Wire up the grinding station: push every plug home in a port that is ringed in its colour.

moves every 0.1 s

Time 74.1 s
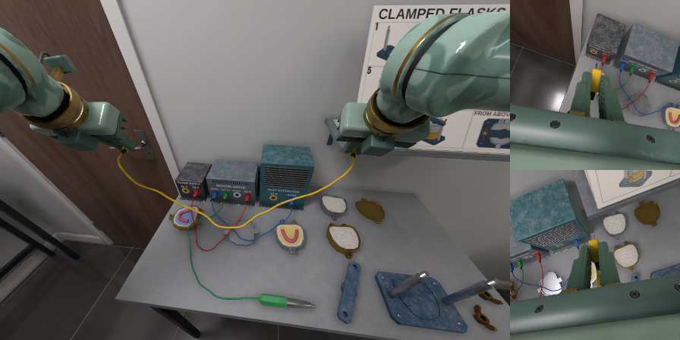C540 R554554326514579559597500477012e614517271 L430554331499579561600500502012e372533263

B498528506
B498523505
B499518504
B500512503
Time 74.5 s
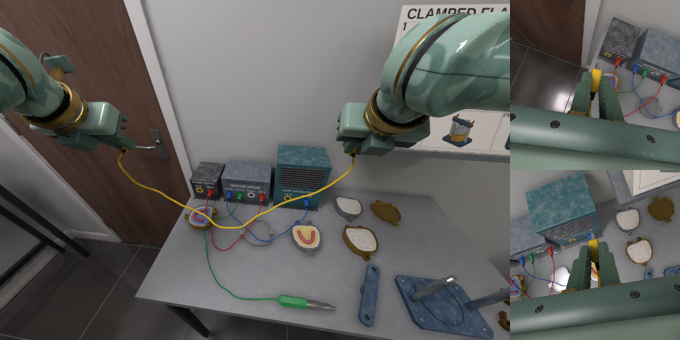C540 R554554326514579559597500477012e614517271 L430554331499579561600500502012e372533263

B500507502
hold
hold
hold
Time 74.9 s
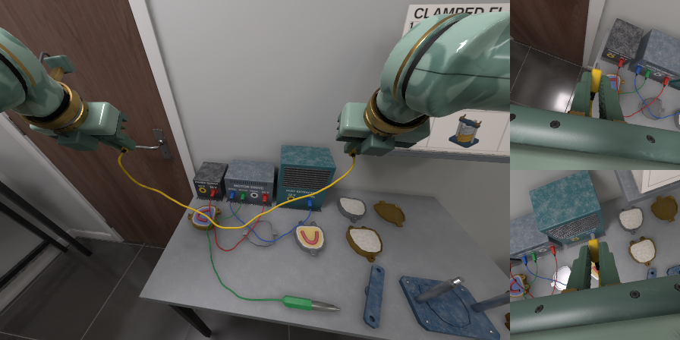C540 R554554326514579559597500477012e614517271 L430553331498579561600500502012e371533263

hold
hold
hold
R499505501 L501505501
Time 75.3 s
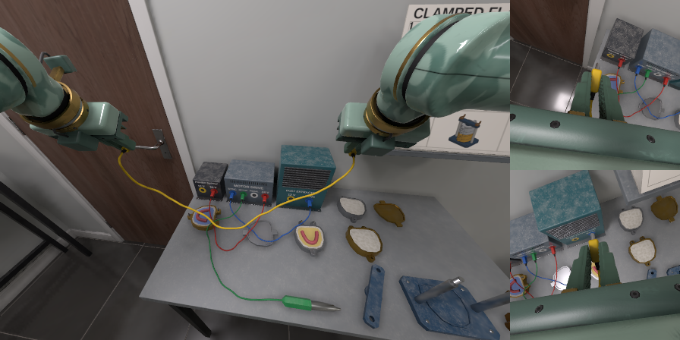C540 R554554326514579559597500477012e614517271 L430553331498579561600500502012e371533263

R497513503500499500500 L503512504500501500500
R494526506 L506524510500502500500
R491537509500498500500 L508535515500503500500
R489548511500497500500 L510545518500503500500
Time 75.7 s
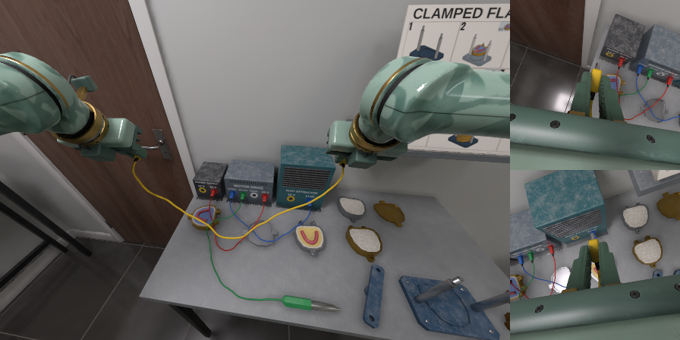C540 R551564329513579559598500478012e613523275 L432564335500580560600500500012e372536265

R487554512500497500500 L512552520501504500500
R487557512501497500500 L513555521501504500500
R486558512501497500500 L512555521501504500500
R485558512500496500500 L512555520501504500500e511517517
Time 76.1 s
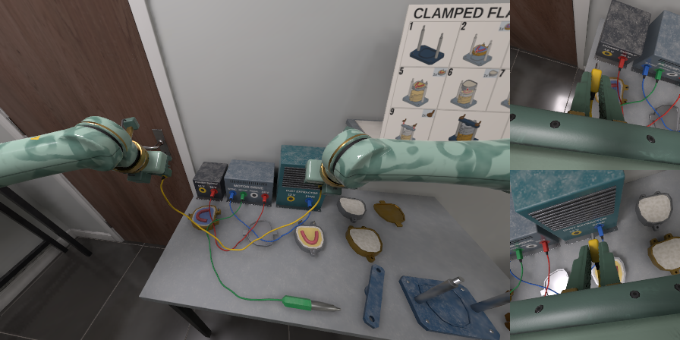C540 R545588334511579560598500482012e609538282 L437587345503580560600500495012e375544272

R483556510500496500500 L513555518501504500500e510516516
R479555507501497500500 L514556512500504499500
R476554506501497500500 L514557508500504499500
R480547507500497500500 L511551507501504500500
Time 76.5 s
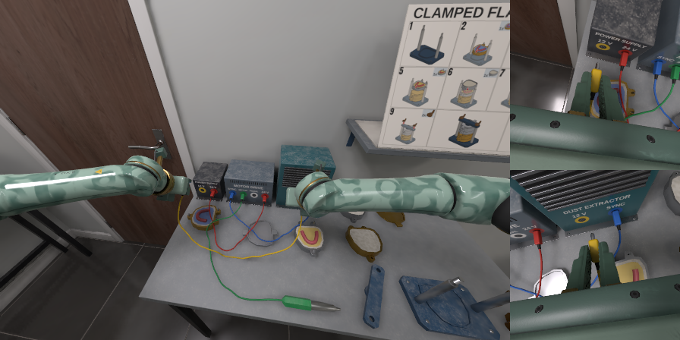C540 R538610338509579560599500486012e600554287 L442608350506580560599500490012e380552279

R486540508500498500500 L509543508501503500500
R494532513 L506533513
R501525517 L504525518
R503515517 L502515517
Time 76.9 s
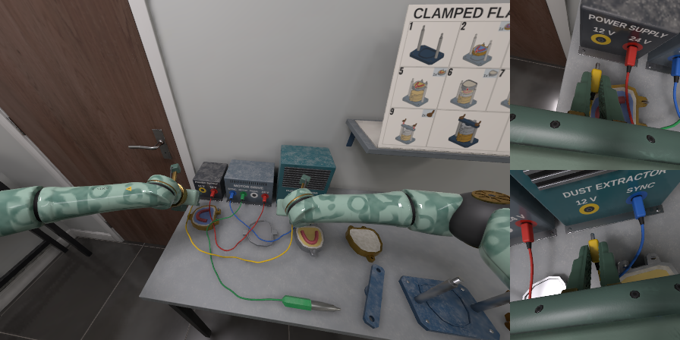C540 R533627344507580560599500488012e595563288 L446627357508579560599500486012e386560284

R503506514 L501507513
R501501507 L501501507
hold
L500499500
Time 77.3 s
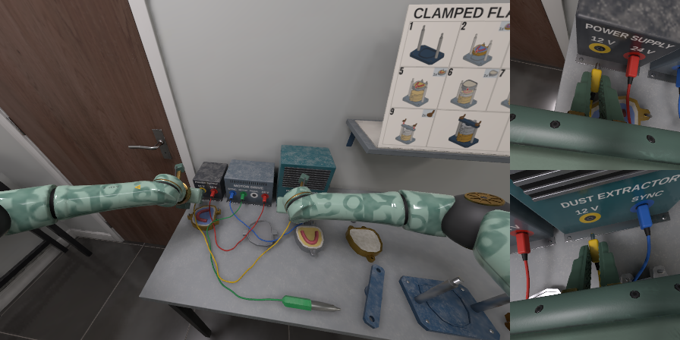C540 R533629348507579560599500488012e594564289 L447629361508579560599500487012e388561286

hold
R501499500
R501501504 L500501504
R502502509 L500503509
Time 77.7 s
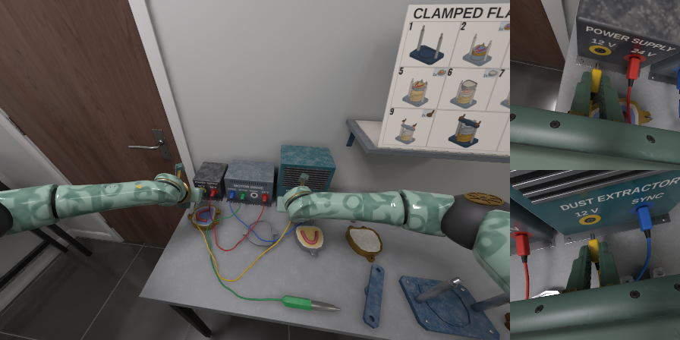C540 R534630349507579560599500488012e593564289 L447629362508579560599500487012e388561286

R502502511 L501503511501500500500
R502501511 L501501510
R501500510 L501500510
R501499510 L501499510
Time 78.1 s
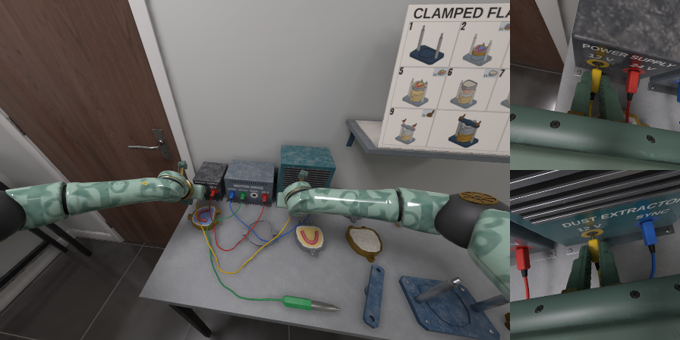C540 R534630354507579560599500488012e592564290 L447630367509579561599500486012e390562288

R502500510 L501500510501500500500
R502500511501500500500 L501500512
R502500510
hold
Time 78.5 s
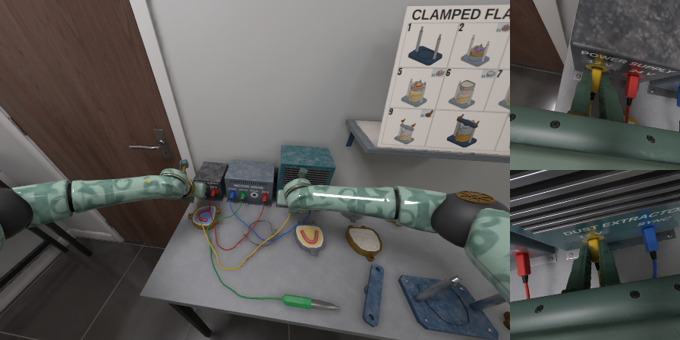C540 R535630356507580560599500488012e591564291 L447630369509579561599500486012e392562290

L500500507
hold
R501500506 L500500507
R501500509502500499500 L501500509502500500500
R502500512503500499500 L501500512503500500500
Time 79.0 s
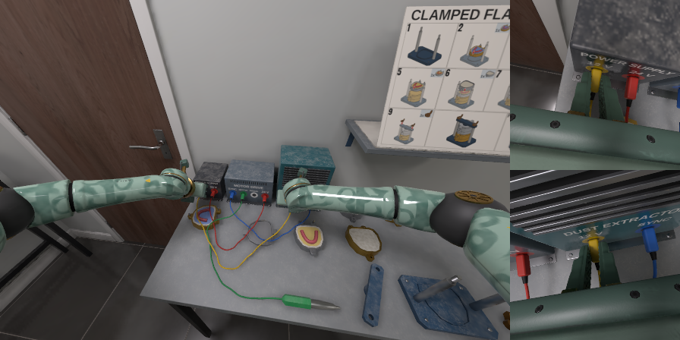C540 R535630357507580560599500488012e591564291 L447630369509579561599500486012e392562291

R502500515 L501501515
R503500517504500500500 L502501518
R503500518503500500500 L502500518
R502500517502500500500 L502500517502500500500
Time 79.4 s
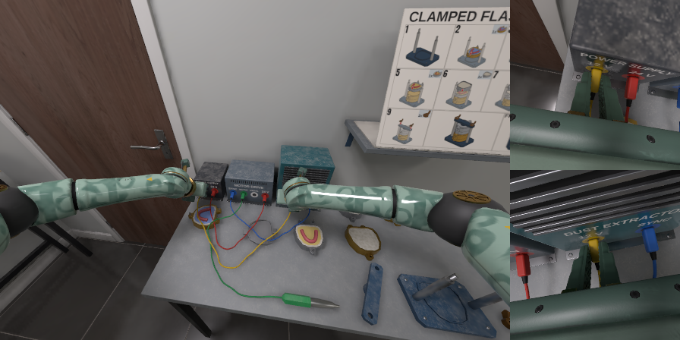C539 R535630358507580559599500488012e590565293 L448630371508579560599500486012e393562293

R502500513502500500500 L501500513
R501500509 L501500509
R500500505 L501500505502500499500
R500500502502500500520 L500500502502500499520
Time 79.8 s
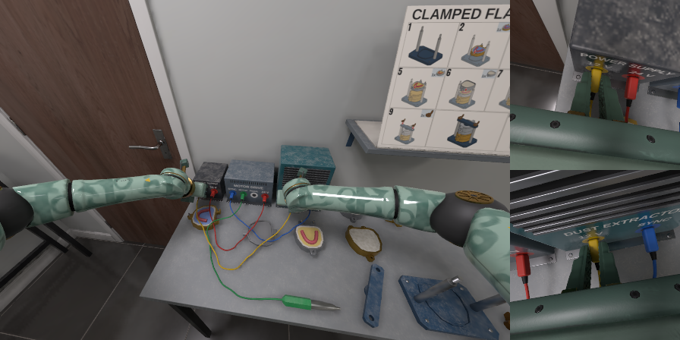C540 R535630356507580560599500488012e591564291 L447630369508579560599500486012e392562290

R500500502 L500500501
hold
L500499499
R500498497 L500498498
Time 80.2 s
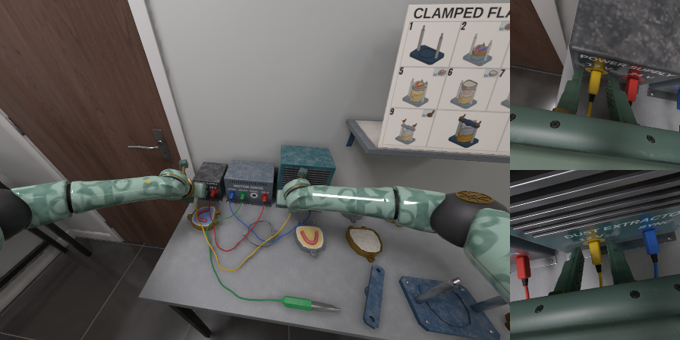C540 R535630356507579560599500488032e591564290 L447630369509578562599500486032e392562289

R500496495 L500496495
R499491491 L499491491
R497481482 L498481482
R496473474 L497472474
